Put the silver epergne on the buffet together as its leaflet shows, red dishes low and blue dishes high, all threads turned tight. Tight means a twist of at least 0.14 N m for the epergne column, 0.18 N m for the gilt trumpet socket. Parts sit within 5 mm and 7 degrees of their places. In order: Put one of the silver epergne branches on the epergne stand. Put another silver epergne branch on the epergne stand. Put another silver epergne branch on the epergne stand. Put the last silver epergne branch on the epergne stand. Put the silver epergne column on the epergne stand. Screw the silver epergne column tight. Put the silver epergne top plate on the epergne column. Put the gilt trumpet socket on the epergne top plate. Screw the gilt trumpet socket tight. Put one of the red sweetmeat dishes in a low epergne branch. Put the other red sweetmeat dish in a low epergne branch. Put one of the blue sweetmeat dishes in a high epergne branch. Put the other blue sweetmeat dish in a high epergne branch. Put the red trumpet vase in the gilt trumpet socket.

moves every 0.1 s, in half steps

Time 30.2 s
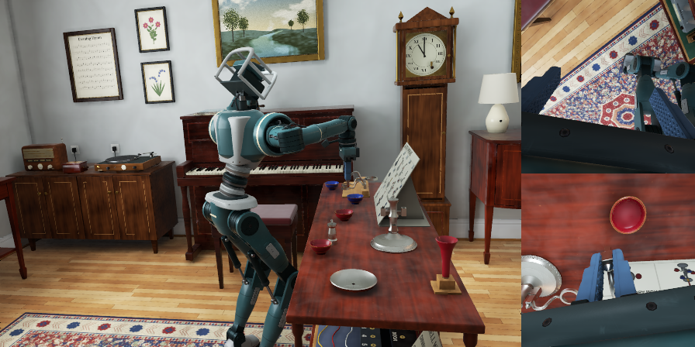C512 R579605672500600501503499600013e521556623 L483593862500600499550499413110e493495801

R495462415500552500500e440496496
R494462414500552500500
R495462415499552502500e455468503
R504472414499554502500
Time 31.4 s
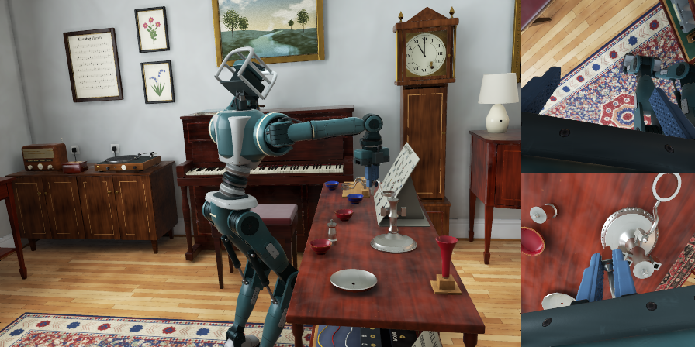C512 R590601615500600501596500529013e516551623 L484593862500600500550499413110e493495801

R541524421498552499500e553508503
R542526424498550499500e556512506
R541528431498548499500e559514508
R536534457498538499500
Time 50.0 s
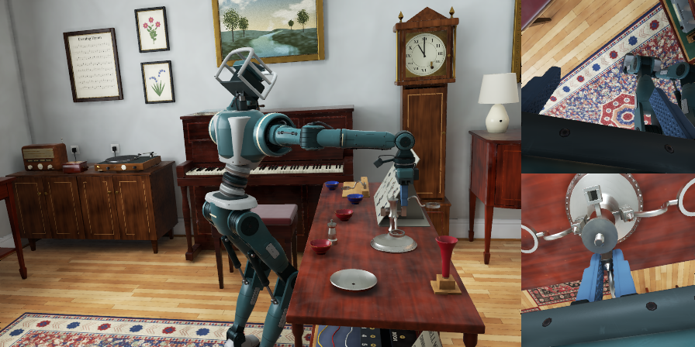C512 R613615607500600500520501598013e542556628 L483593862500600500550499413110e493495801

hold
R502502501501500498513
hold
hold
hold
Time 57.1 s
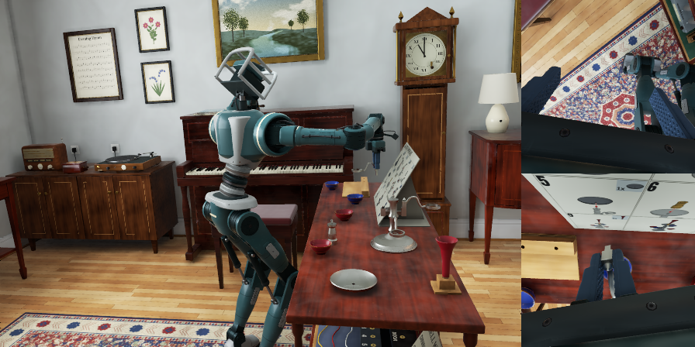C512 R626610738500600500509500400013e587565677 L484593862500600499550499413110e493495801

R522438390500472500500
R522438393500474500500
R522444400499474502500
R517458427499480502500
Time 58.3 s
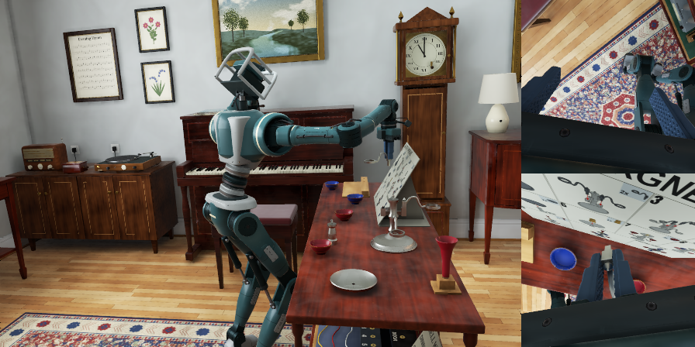C512 R630595708500600499530499405013e579560659 L486593861500600499548499412110e493495801

B491488455
B487485443
B486484439
B487486442
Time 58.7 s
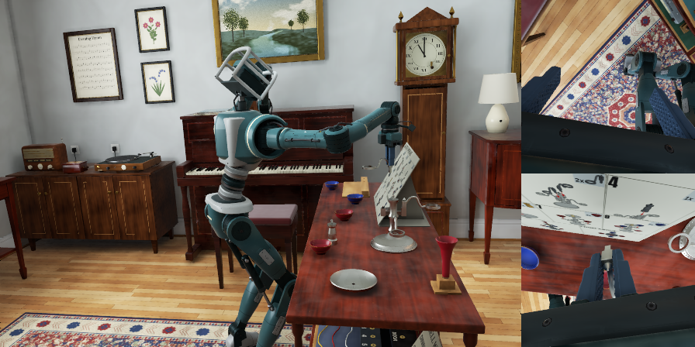C512 R621595674500600500513500401013e564560636 L504593849500600500533500406110e501495789

B490488452
B494492468
B497496486
B498497487
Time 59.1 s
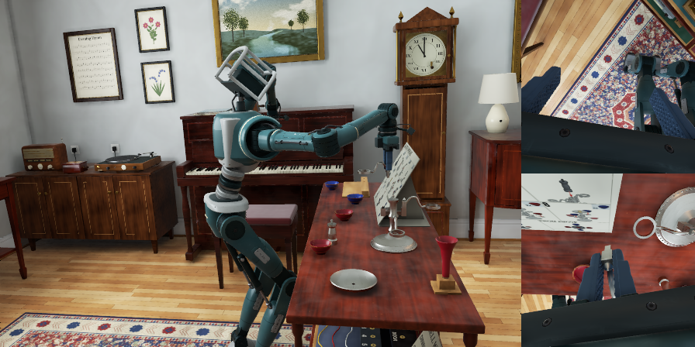C512 R614595658500600500505500400013e552560622 L512593842500600500525500403110e505495781

B497492473
B494486455
B492482442
B491482439
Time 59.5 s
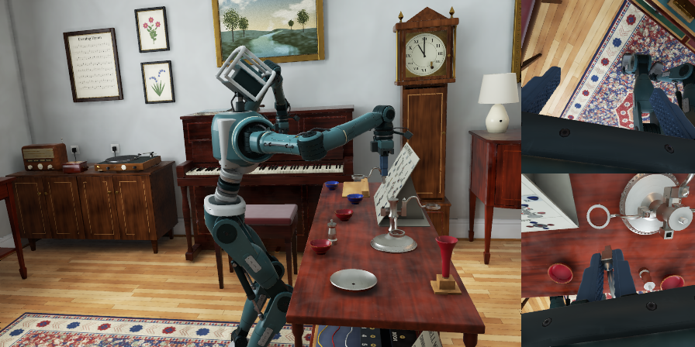C512 R602595632500600500491500400013e538560608 L527593828500600500511500401110e510495771

B492483443
B493486454
B496491471
R500500503
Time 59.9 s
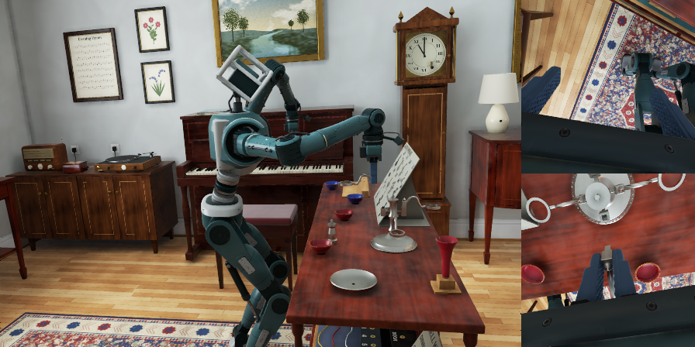C512 R589595611500600500479500402013e520560593 L537593814500600500499500400110e515495758

hold
hold
hold
hold
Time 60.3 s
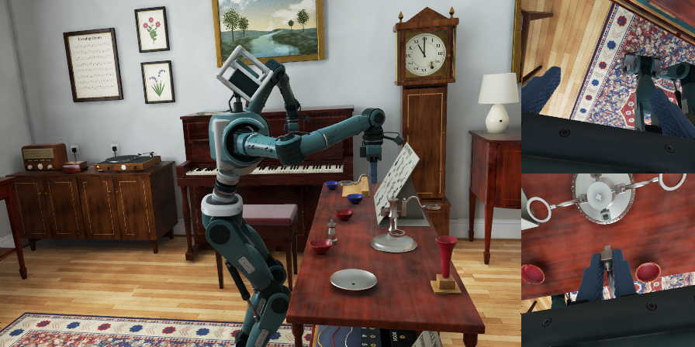C512 R589595612500600500480500402013e520560593 L537593815500600500500500400110e515495759

hold
hold
R514516495
R526532492
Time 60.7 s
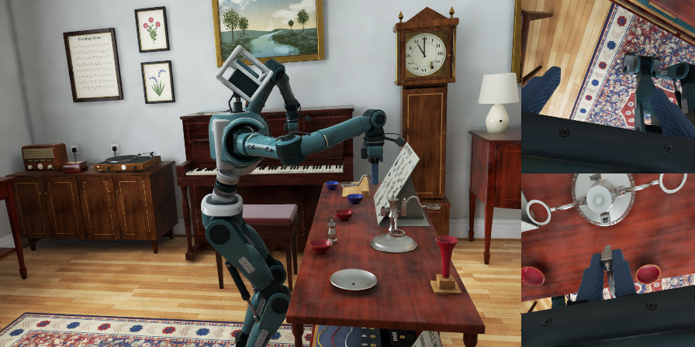C512 R591597611500600500480500402013e520560593 L537593815500600500500500400110e515495758

R529536492
R525528494
R514516498
R504506498
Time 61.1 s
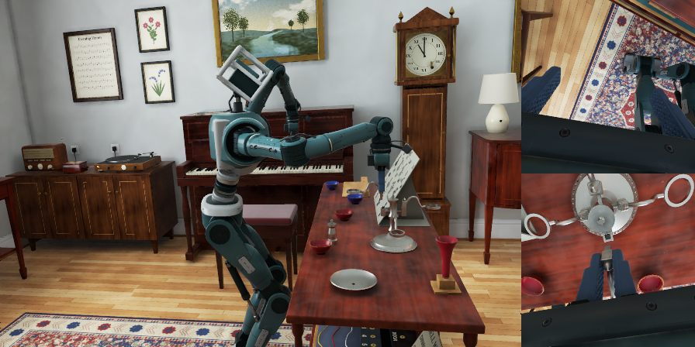C512 R595602610500600500480500402013e524562595 L537593815500600500500500400110e515495758

hold
hold
R503512500
R506526499
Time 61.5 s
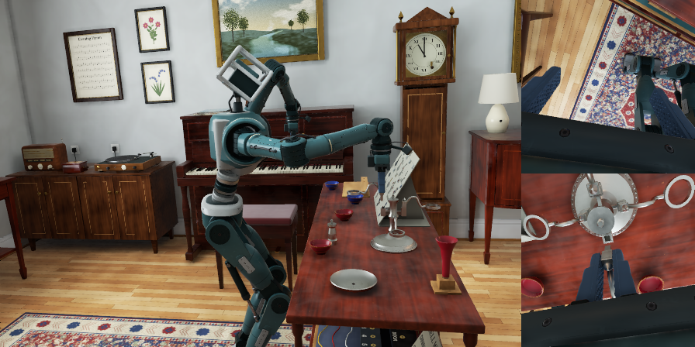C512 R596604610500600500480500402013e523562595 L537593815500600500500500400110e515495758

R506530499
R504526501501500498500
R503522500
R500520500
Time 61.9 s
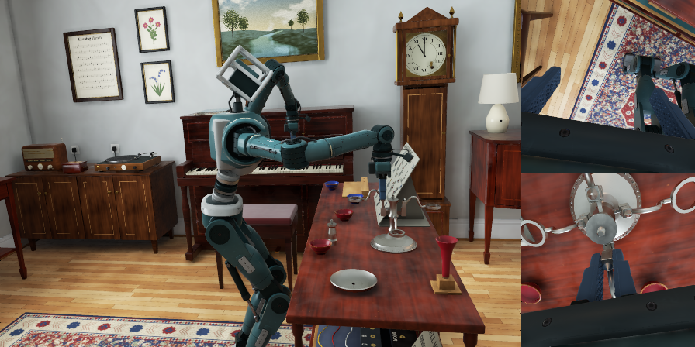C512 R597610610501600500480500402013e523564595 L537593815500600500500500400110e515495758

R498522499
R500522500
R500520500
R500518500
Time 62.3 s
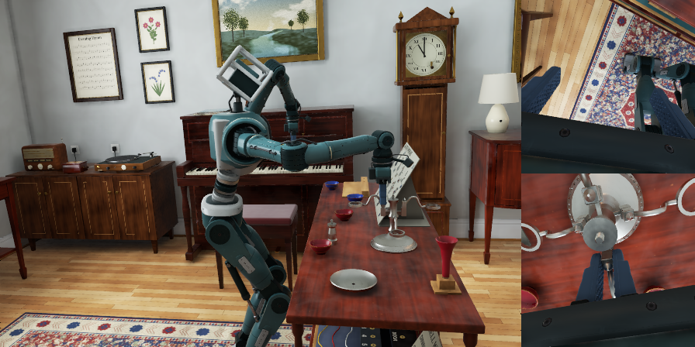C512 R597614610501600500480500402013e523565595 L537593815500600500500500400110e515495758

hold
hold
R500500500
hold
R500502500500500500513
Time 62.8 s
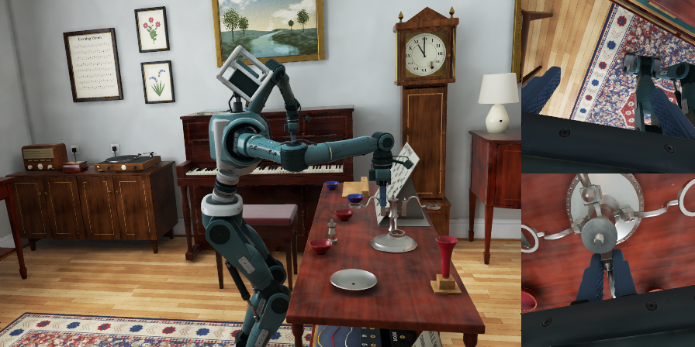C512 R597615610501600500480500402013e523566595 L537593815500600500500500400110e515495758

hold
hold
hold
R500496500
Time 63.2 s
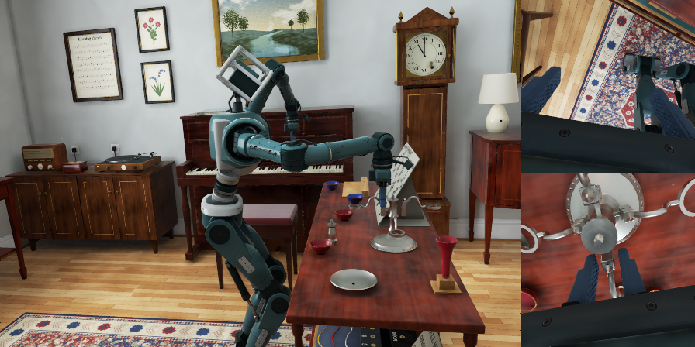C512 R597615610501600500480500402026e523566595 L537593815500600500500500400110e515495758

R500478500
R500456500500500500534
R494442501500506500500
R488436503500512500500
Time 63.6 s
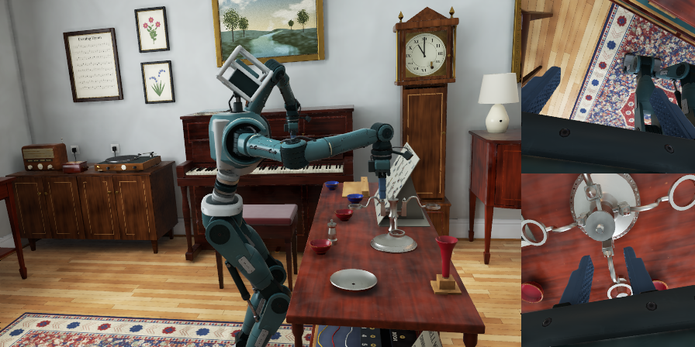C512 R596608610501600500478500402038e523564595 L537593815500600500500500400110e515495758

R468448508500518500500
R446464514500524503500
R418480520500532503500
R398494524500538500500
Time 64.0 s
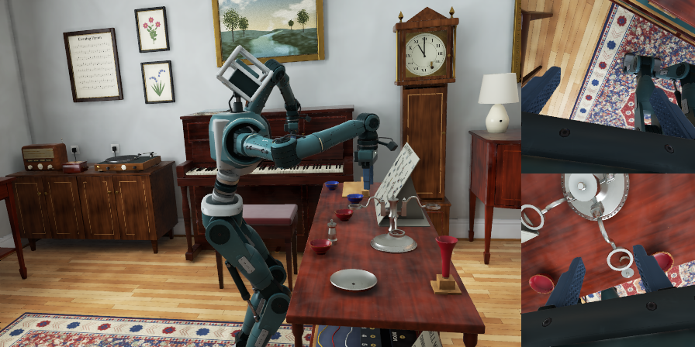C512 R582599614501600500458500409060e516562591 L537593815500600500500500400110e515495758

R391512526500542500500
R392530528502542501500
R405554525500542503500
R418574520500540503500
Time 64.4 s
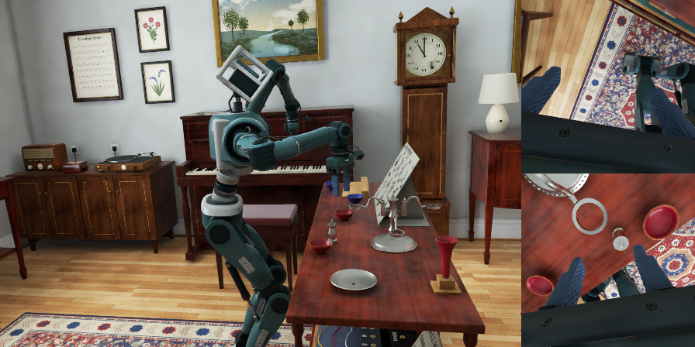C512 R561607619501600499432500426060e497561584 L537593815500600499500499400110e515495758

R439584516502532501500
R459584511502522501500
R478566506502512501500
R490544503502506501500
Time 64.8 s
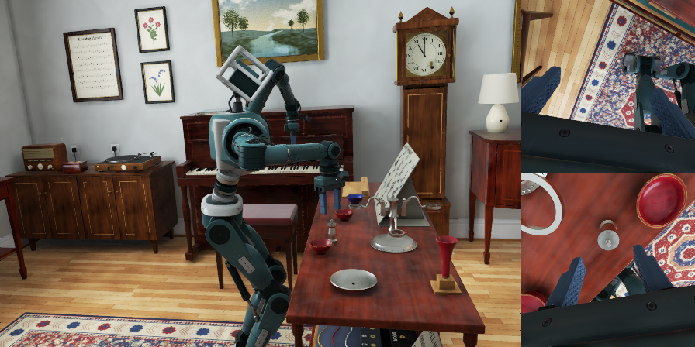C512 R554623621500600500422500437060e489561583 L537593815500600500500500400110e515495758

R497520500
R500506500
hold
hold
R504520495
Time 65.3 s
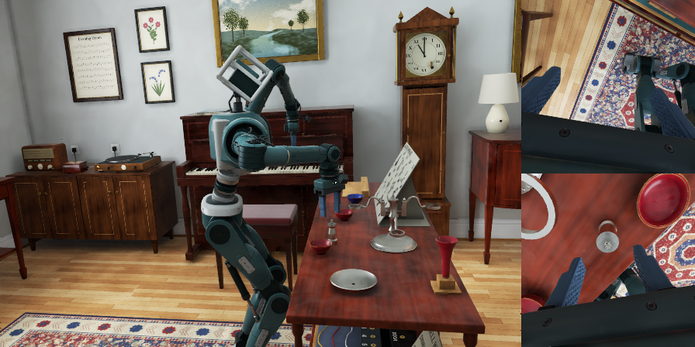C512 R553624621500600500422500437060e489561583 L537593815500600500500500400110e515495758

R505542491
R503554492
R504554495
R501548498
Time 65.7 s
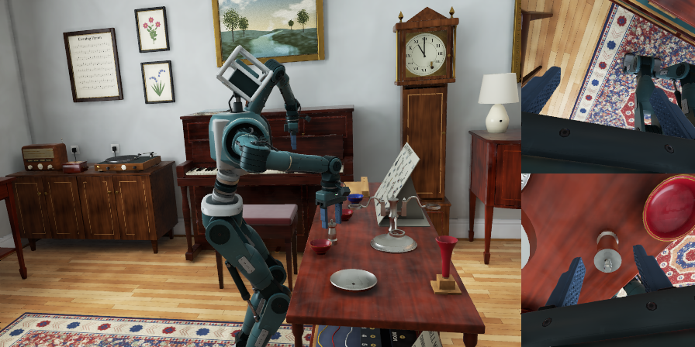C512 R554636620500600500422500437060e491563583 L537593815500600500500500400110e515495758

R501536498
R500520500
hold
hold
R500498500500500500460
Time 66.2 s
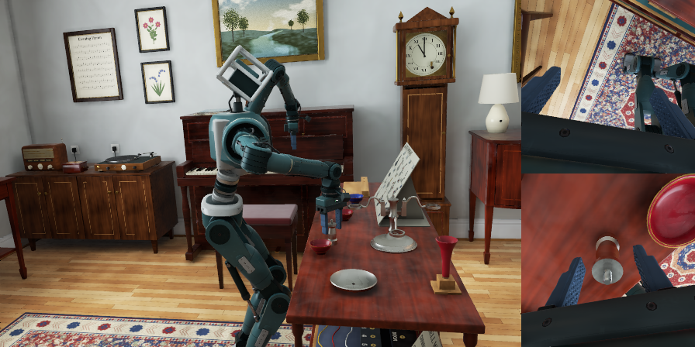C512 R554639620500600500422500437060e492563584 L537593815500600500500500400110e515495758

R500498500500500500460
R500500500500500500460
R500500500500500500460
R500500500500500500460
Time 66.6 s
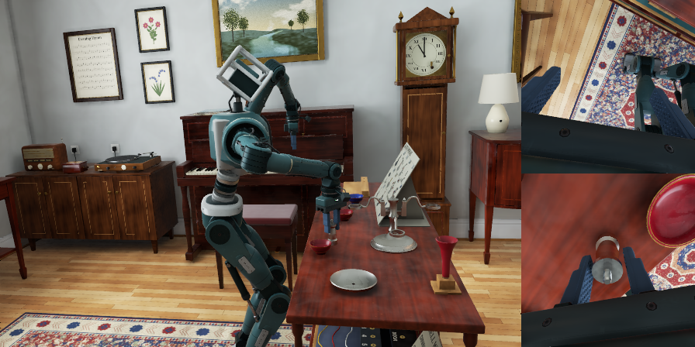C512 R554639620500600500422500437032e492563584 L537593815500600500500500400110e515495758

hold
hold
hold
R502476501
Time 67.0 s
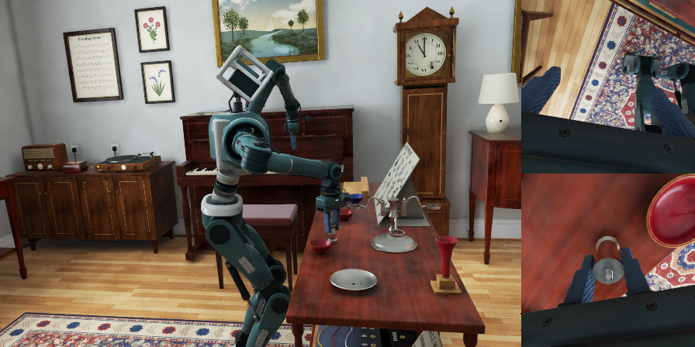C512 R554639620500600500422500437031e492563584 L537593815500600500500500400110e515495758

R502448501500496500500
R503416500500490500500
R504394498500484500500
R507380498500478500500
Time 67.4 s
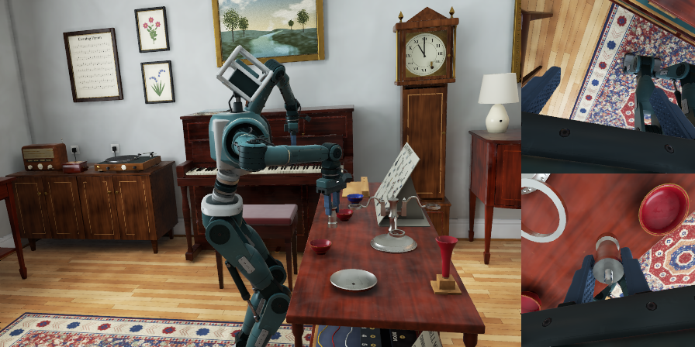C512 R555620619500600500428500431031e490561583 L537593815500600500500500400110e515495758

R507380498500476500500
R510382497500476500500
R516384495500474500500
R533400493500474500500e551494509 Le500500500
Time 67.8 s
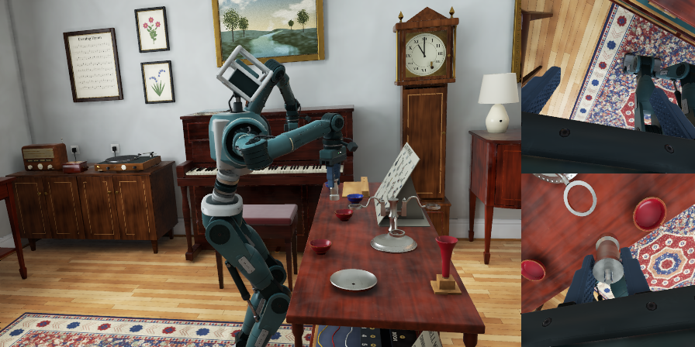C512 R558595619500600500442500418031e493560584 L537593815500600500500500400110e515495758

R555416487500474500500e566490516
R582444483498474499500
R601468477498474499500
R614486475500474500500
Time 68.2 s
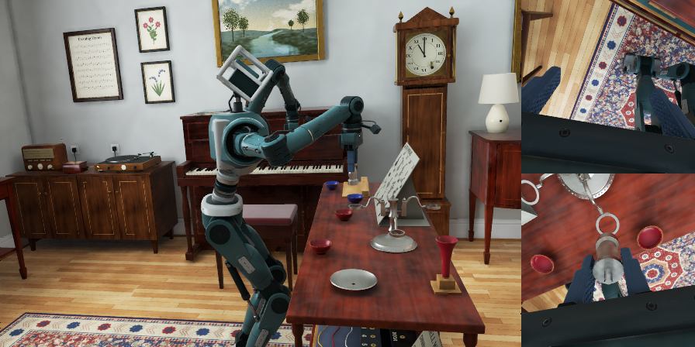C512 R576584614500600501459500409031e509559588 L537593815500600500500500400110e515495758

R618498473500476500500
R617504474498476499500e579478549
R614504475498478496500
R597508477498482496500
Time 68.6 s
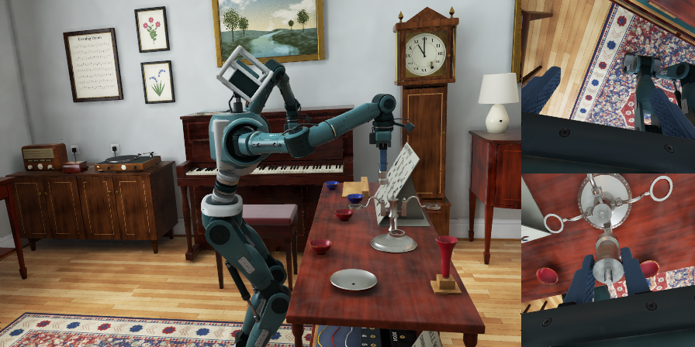C512 R599584609499600501475501403031e528555598 L537593815500600500500500400110e514495758

R576522481498486499500
R545530487498492499500
R522534494
R507522498
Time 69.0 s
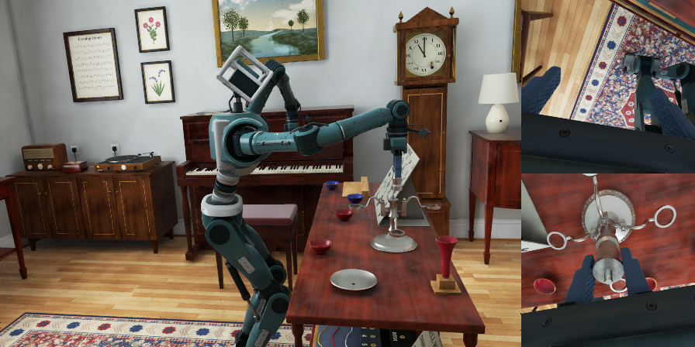C512 R608590607499600500480500402031e536555605 L537593815500600500500500400110e514495758

R501508498498500499500
hold
hold
hold
R492506504
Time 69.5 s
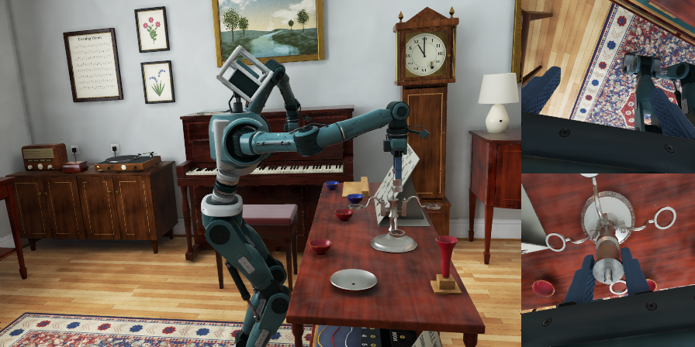C512 R608591606500600500480500402031e536555605 L537593815500600500500500400110e514495758

R487510507
R484510508499500502500
R488510506
R492514504
